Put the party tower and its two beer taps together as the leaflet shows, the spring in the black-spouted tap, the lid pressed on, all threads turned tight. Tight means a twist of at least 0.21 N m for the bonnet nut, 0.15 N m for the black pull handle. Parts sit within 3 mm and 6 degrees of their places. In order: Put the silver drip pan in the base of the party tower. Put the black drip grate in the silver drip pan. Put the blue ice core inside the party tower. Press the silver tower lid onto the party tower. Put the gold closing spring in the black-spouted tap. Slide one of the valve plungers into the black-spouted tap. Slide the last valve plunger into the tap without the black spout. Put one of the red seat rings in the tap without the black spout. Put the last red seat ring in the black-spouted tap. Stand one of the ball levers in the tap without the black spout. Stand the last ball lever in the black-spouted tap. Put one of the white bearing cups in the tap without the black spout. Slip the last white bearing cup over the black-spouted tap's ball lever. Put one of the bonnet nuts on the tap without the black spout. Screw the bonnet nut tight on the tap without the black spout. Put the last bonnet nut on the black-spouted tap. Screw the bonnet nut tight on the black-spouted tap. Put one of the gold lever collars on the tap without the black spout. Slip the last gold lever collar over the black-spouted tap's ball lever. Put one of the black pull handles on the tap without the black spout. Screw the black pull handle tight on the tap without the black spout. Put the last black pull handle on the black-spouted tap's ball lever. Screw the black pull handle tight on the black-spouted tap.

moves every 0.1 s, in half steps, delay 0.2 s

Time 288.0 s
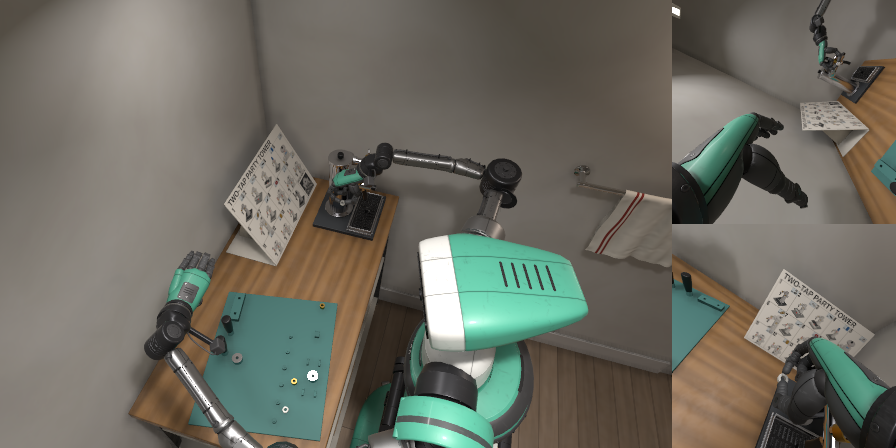C550 R512768497495599486403499526004t518533606i518559608m506544563r490543557l478542551e619724477 L423734398476576560462549422096t515512623i521394624m504394625r487393622l472396602e479737297

R546454595496494501500
R545458597496494501500
R541462600496494501500
R541472605498494501500
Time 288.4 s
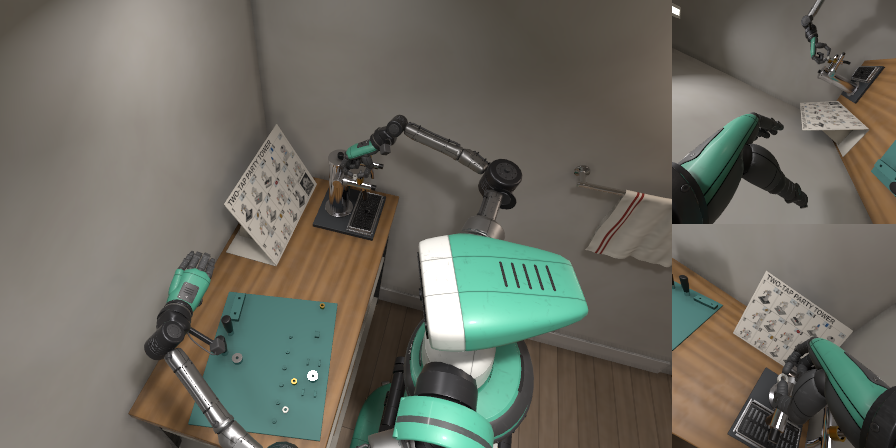C550 R521757516495598483402498521004t518533606i518559608m506544563r490543557l478542551e618725478 L423734398476576560462549422096t515512623i521394624m504394625r487393622l472396602e479737297

R537482608498494501500
R531496601497494499500
R522512585497496499500
R513524555497498499500
